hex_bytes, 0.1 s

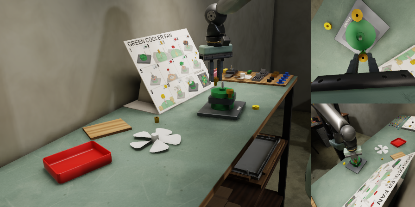R 202 288 1089, -1 100 0, -96 -1 -29, 22. Base. Camera 404, -2 33 95, 100 7 0

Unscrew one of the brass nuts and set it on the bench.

7E77EB7E27FF7FB973FF4800800800
